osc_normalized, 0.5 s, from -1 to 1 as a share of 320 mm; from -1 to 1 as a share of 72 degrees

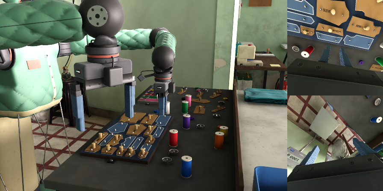R 842 -541 1042, 0 0 -100, 45 89 0, 110. L 777 -28 891, 0 0 -100, -13 99 0, 30. Camera 1153 -1034 1250, -40 88 -27, 91 41 -1

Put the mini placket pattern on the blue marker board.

[0.001, 0.002, 0.000, 0.000, 0.000, 0.000, -0.99, 0.172, 0.414, -0.001, -0.005, -0.004, -0.022, 0.45]
